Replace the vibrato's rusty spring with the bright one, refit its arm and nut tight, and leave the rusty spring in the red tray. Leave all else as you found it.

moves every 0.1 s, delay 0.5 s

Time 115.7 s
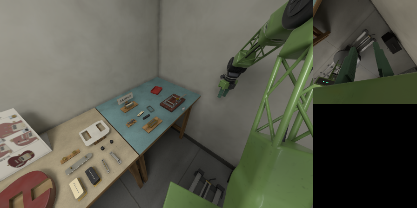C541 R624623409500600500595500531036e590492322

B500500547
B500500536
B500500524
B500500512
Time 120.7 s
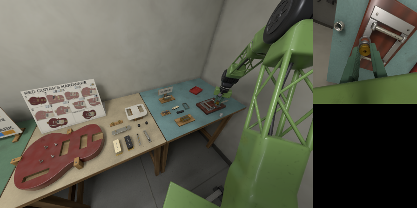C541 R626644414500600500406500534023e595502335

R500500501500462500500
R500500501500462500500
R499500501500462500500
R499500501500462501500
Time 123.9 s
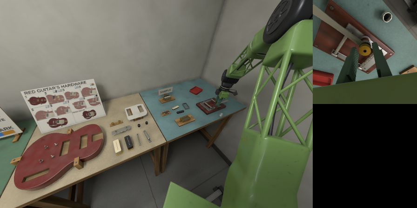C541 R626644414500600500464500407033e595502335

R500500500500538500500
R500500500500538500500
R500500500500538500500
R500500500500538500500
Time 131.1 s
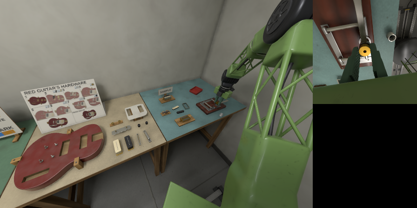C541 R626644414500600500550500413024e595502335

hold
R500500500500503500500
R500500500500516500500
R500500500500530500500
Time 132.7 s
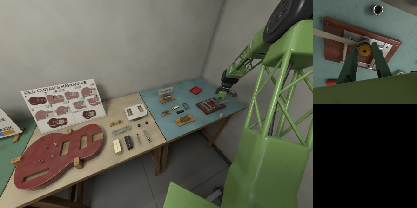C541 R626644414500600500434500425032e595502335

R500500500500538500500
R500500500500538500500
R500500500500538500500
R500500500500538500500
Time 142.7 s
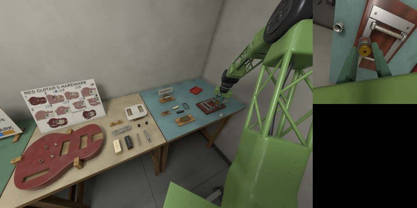C541 R626644414500600500422500562032e595502335

R500500500500538500500
R500500500500538500500
R500500500500538500500
R500500500500538500500
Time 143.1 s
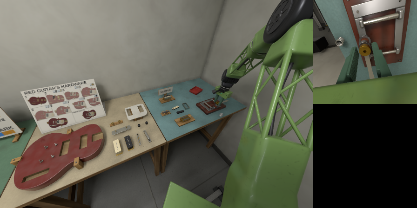C541 R626644414500600500469500595032e595502335

R500500500500538500500
R500500500500538500500
R500500500500538500500
R500500500500538500500
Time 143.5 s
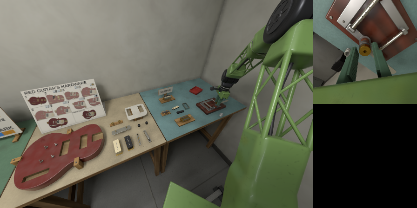C541 R626644414500600500526500597032e595502335

R500500500500535500500
R500500500500522500500
hold
hold
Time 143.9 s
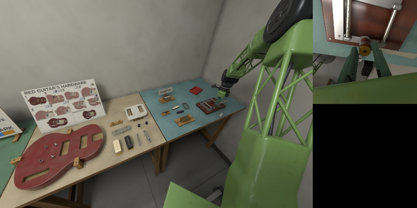C541 R626644414500600500575500566032e595502335

hold
R500500500500500500468
hold
hold
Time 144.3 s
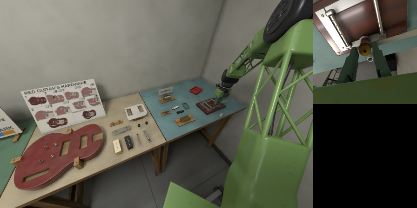C541 R626644414500600500595500531032e595502335

hold
R500500500500491500500
R500500500500476500500
R500500500500466500500
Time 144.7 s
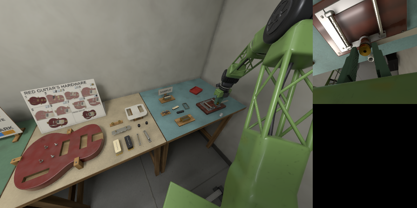C541 R626644414500600500595500531025e595502335

R500500500500462500500
R500500500500462500500
R500500500500462500500
R500500500500462500500
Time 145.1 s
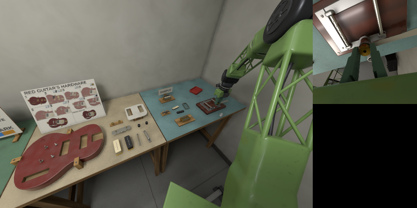C541 R626644414500600500591500541024e595502335

R500500500500462500500
R500500500500462500500
R500500500500462500500
R500500500500462500500
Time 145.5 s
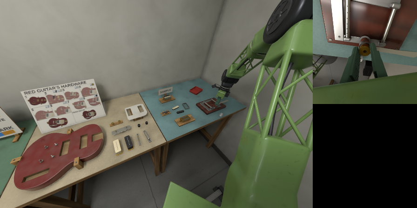C541 R626644414500600500555500583024e595502335

R500500500500462500500
R500500500500462500500
R500500500500462500500
R500500500500462500500
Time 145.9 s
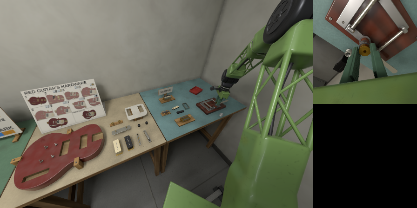C541 R626644414500600500501500600024e595502335

R500500500500462500500
R500500500500462500500
R500500500500462500500
R500500500500462500500
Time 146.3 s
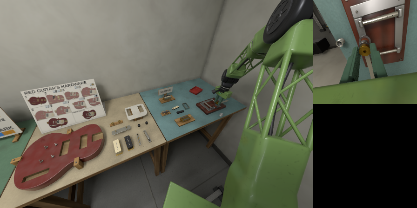C541 R626644414500600500446500584024e595502335

R500500500500462500500
R500500500500462500500
R500500500500462500500
R500500500500461500500
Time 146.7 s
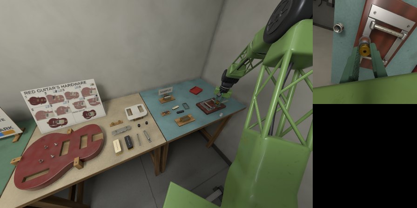C541 R626644414500600500409500541024e595502335

R500500500500461500500
R500500500500462500500
R500500500500462500500
R500500500500462500500
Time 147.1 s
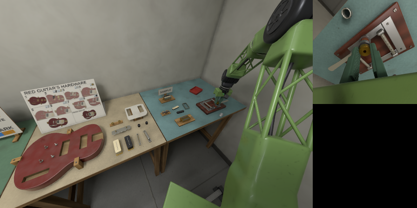C541 R626644414500600500401500484024e595502335

R500500500500462500500
R500499500500462500500
R500499500500462500500
R500498500500462500500
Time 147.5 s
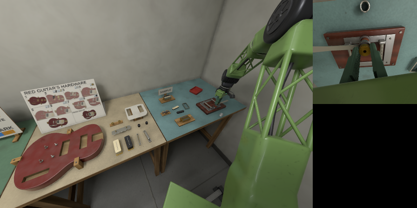C541 R626644414500600500426500432024e595502335

R500497500500462500500
R500496500500462500500
R500495500500462500500
R500498500500471500500
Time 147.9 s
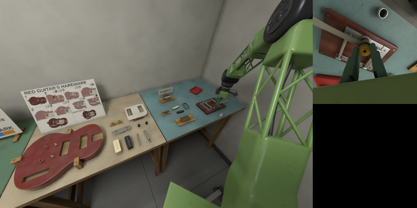C541 R626644414500600500475500403024e595502335

R500499500500486500500
hold
hold
hold
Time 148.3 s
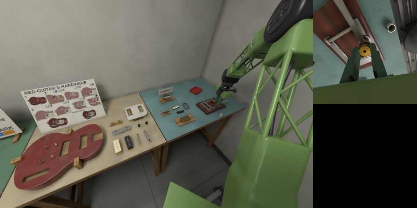C541 R626643414500600500532500405024e595502334

R500492500
R498485499
R489486494500501500500
R477492488500502500500
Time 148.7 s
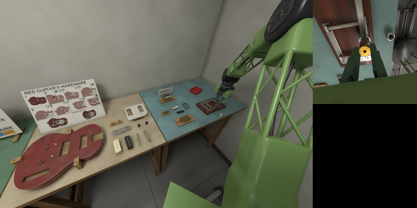C541 R626642414500600500550500414024e595501334

R467496482500502500500
R461498478500502500500
R458501477500502500500
R458502477499503500500
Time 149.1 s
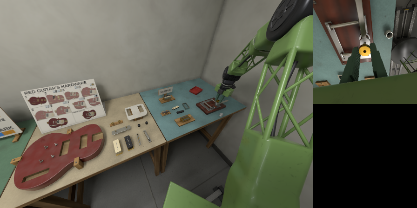C541 R624638413500600500550500413024e593499331

R461511479499503501500
R466523482500502501500
R478532488500502500500
R488536494500502500500
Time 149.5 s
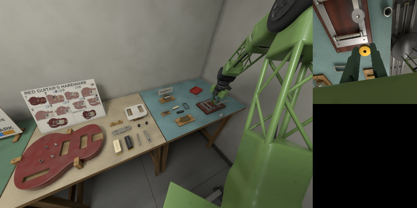C541 R608637404500600501547500412024e584493325

R496537498
R499533499
R500524500
R500515500
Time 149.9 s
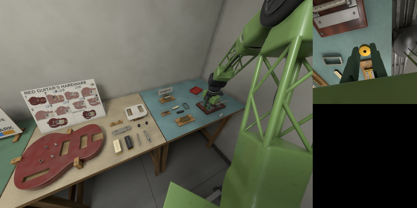C541 R593646397500600500543500410024e577492326

R500506499
hold
hold
R500501500500500500516
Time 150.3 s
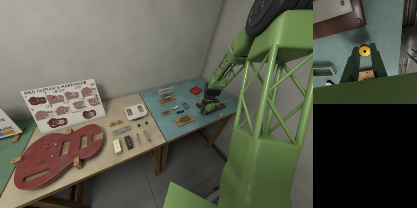C541 R592660396500600500543500410024e579499335

hold
hold
hold
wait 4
R500494500
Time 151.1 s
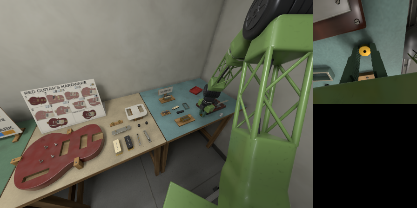C541 R592661396500600500543500410024e579500337

R500484500
R501473501500501500500
R502466501500502500500
R509463505500502500500
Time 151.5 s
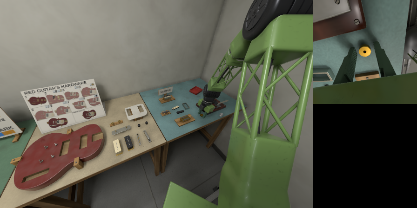C541 R592662396500600500543500410040e579500337

R521463511500502500500
R533472518499502500500
R541484522500502500500
R545495525500503500500
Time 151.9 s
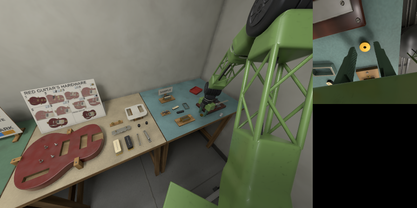C541 R592653396500600500542500409040e578494329

R546499525500503500500
R541502523500502500500
R534503518500502500500
R522503512
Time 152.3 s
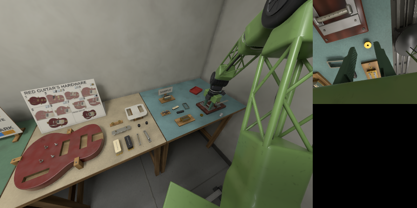C541 R603639402500600500539500408040e583493326

R509501505
R501500501501501499500
hold
R500500500500500500500
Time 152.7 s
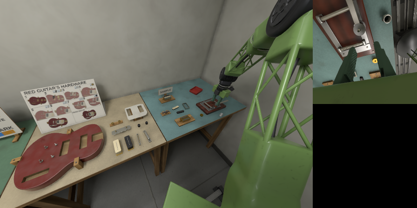C541 R622639412499600500535500406040e593499332

R500505500
R500516500
R500521500
R500517500
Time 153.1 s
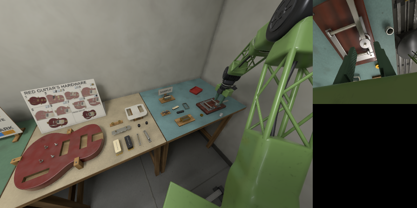C541 R626640414500600500534500406040e594500333

R500509500
R500504500
hold
hold
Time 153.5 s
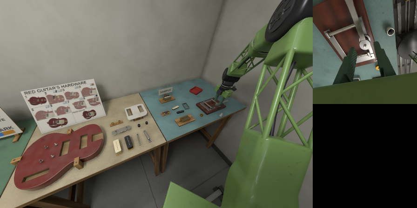C541 R626644414500600500534500406040e595503336

hold
R500501500500500500460
hold
R500500500
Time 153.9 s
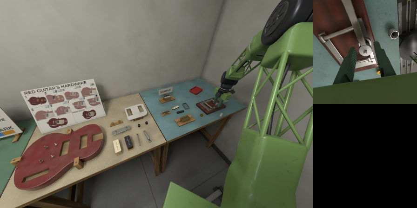C541 R626648414500600500534500406040e596504337

hold
hold
hold
R500496500
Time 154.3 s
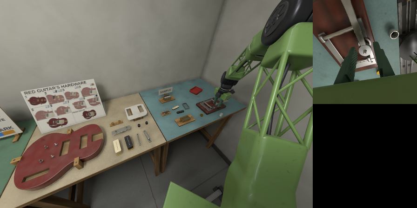C541 R626648414500600500534500406027e596504337

R500489500
R500482500
R500476500
R495477508
R486483521
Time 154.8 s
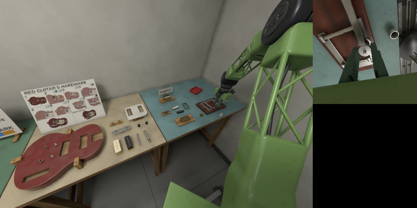C541 R626648414500600500534500406026e596503337

R477493534
R473497541
R471499545
R470501546
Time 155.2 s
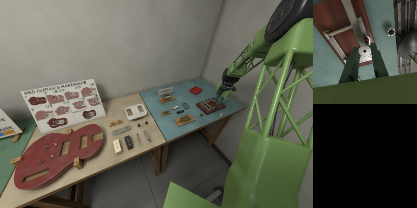C541 R626639414500600500534500406026e594500333

R471507544
R473517540
R480529531
R488539519
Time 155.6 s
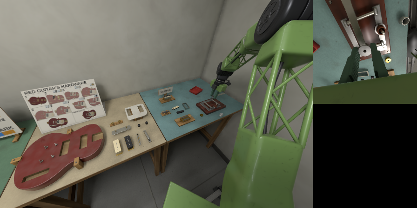C541 R615636429500600500534500406026e588505342

R495541508
R498538502
R500529500
R500519500
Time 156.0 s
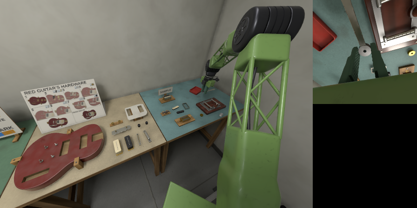C541 R603641448500600499534500406026e582516355

R500510500
hold
hold
hold
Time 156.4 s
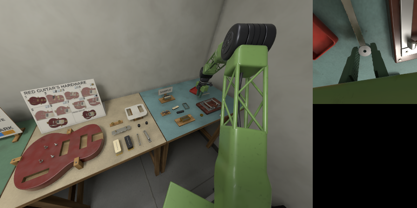C541 R601658451500600500534500406026e583524363

R500500500500500500510
hold
hold
hold
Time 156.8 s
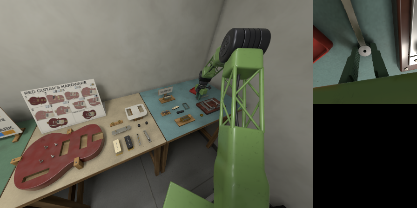C541 R601662451500600500534500406026e583525364

R500498500
R500489500
R501479500
R501471499
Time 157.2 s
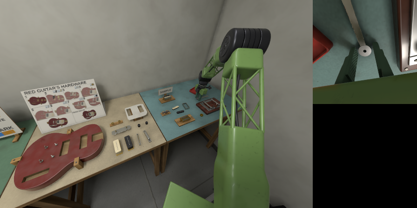C541 R601662451500600500534500406036e583525364

R502467496
R507465488
R514465479
R520476469
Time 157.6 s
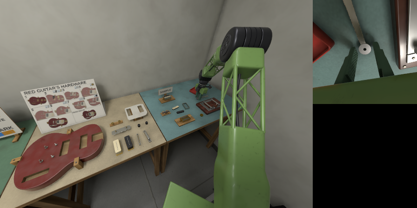C541 R601657451500600500534500406036e583523362

R525488463
R527496460
R527498460
R526500460
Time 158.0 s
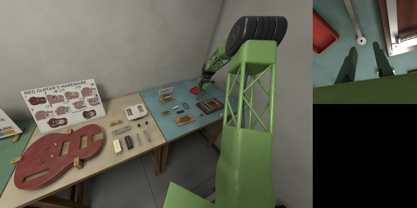C541 R604642446500600500534500406036e583514353

R526501461
R521502468
R516503476
R509502487
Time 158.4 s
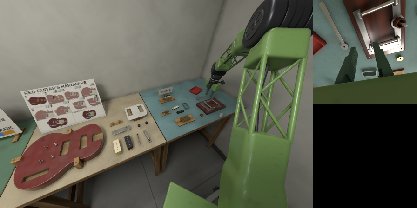C541 R616639429500600500534500406036e589505341

hold
hold
hold
R500510500
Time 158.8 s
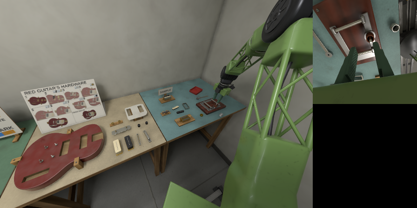C541 R625640415500600500534500406036e594501333

R500521500
R500524501
R500519500
R499515500
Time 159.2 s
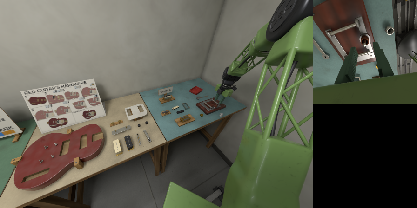C541 R626640414500600500534500406036e594500333

R500512500
hold
R500501500
hold
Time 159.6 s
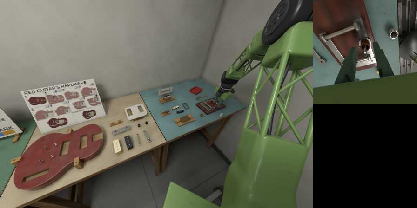C541 R626649414500600500534500406036e596504338

hold
R500500500500500500464
hold
hold
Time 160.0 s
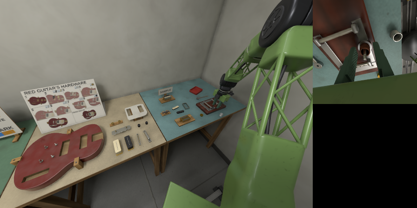C541 R626652414500600500534500406036e597506339

hold
hold
hold
R500499500
R500494500
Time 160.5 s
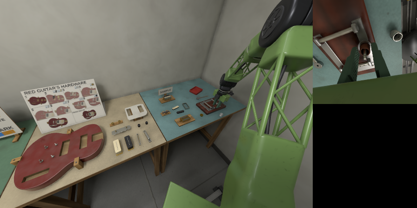C541 R626652414500600500534500406022e597506339

R500489500
R500483500
R500479500
R500474500
R499472503
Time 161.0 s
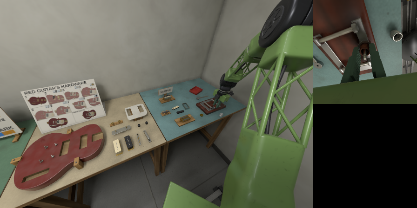C541 R625651414500600500534500406021e596505338

R496478517
R491489532
R488498544
R487499548
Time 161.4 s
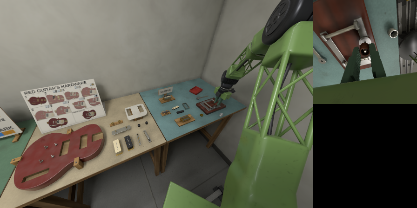C541 R626643414500600500534500406021e595501334

R486500550
R487500551
R487500550
R486501550
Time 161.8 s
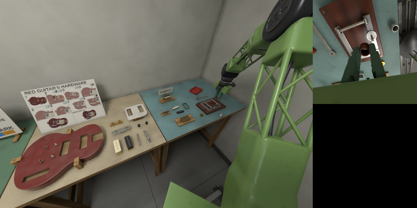C541 R623636424500600499534500406021e592504338

R486501550
R486501551
R487502550
R487505549
